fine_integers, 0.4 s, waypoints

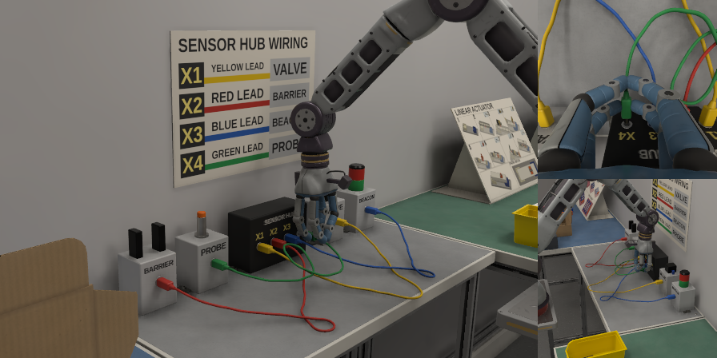R 801 161 64, -9 0 -100, -3 100 0, 0, tips 19 -4 146, 18 5 148, -18 10 146, -18 -14 146. Camera -12 1177 513, 67 -70 -24, -72 -69 1
80091,16108,6436,403,-30482,-50,0,1888,-420,14637,1842,487,14756,-1842,1034,14612,-1842,-1414,14567

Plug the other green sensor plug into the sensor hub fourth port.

80851,16093,6449,412,-30504,-57,0,1870,2035,13082,1842,-3202,12139,-1842,-2417,12454,-1842,1957,12639
